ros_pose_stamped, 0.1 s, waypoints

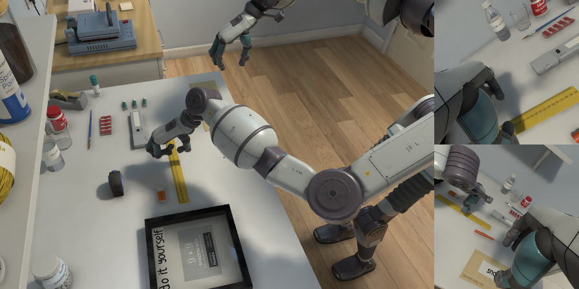R 549 -325 255, 0 0 -100, 100 0 0, 51, tips 22 22 153, 30 93 154, 6 94 154. L 807 -149 51, 0 -1 -100, -100 0 0, 29, tips 24 -24 133, 25 -92 135, 8 -55 93. Camera 858 629 906, -18 -66 -73, -97 26 1
right_pose: {position: {x: 0.5488, y: -0.3246, z: 0.2551}, orientation: {x: 0.707, y: 0.707, z: 0.000, w: 0.001}}
right_gripper: {position: 0.0505}
right_thumb: {thumb_x: 0.0215, thumb_y: 0.0223, thumb_z: 0.1531}
right_index: {index_x: 0.0297, index_y: 0.0928, index_z: 0.1545}
right_middle: {middle_x: 0.0060, middle_y: 0.0936, middle_z: 0.1543}
left_pose: {position: {x: 0.8068, y: -0.1486, z: 0.0506}, orientation: {x: 0.707, y: -0.707, z: 0.002, w: 0.004}}
left_gripper: {position: 0.0287}
left_thumb: {thumb_x: 0.0241, thumb_y: -0.0241, thumb_z: 0.1333}
left_index: {index_x: 0.0246, index_y: -0.0919, index_z: 0.1352}
left_middle: {middle_x: 0.0083, middle_y: -0.0547, middle_z: 0.0932}

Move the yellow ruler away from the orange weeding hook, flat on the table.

right_pose: {position: {x: 0.5487, y: -0.3245, z: 0.2553}, orientation: {x: 0.707, y: 0.707, z: 0.001, w: 0.001}}
right_gripper: {position: 0.0501}
right_thumb: {thumb_x: 0.0215, thumb_y: 0.0225, thumb_z: 0.1531}
right_index: {index_x: 0.0297, index_y: 0.0925, index_z: 0.1544}
right_middle: {middle_x: 0.0059, middle_y: 0.0930, middle_z: 0.1545}
left_pose: {position: {x: 0.7966, y: -0.1361, z: 0.0142}, orientation: {x: 0.707, y: -0.707, z: 0.000, w: 0.000}}
left_gripper: {position: 0.0262}
left_thumb: {thumb_x: 0.0241, thumb_y: -0.0251, thumb_z: 0.1333}
left_index: {index_x: 0.0246, index_y: -0.0908, index_z: 0.1352}
left_middle: {middle_x: 0.0091, middle_y: -0.0547, middle_z: 0.0928}
